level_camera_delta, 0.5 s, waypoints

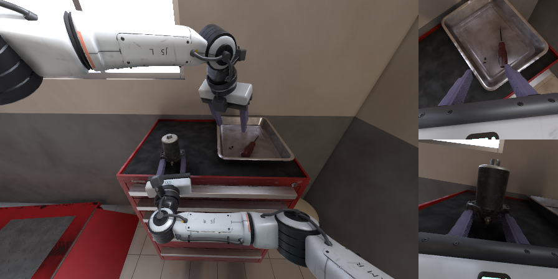R -137 358 422, -11 0 99, 99 0 11, 59. L 76 226 430, 25 86 44, 87 0 -49, 80. Camera 388, 0 56 83, 100 0 0

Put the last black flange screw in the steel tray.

R500500500500500499549
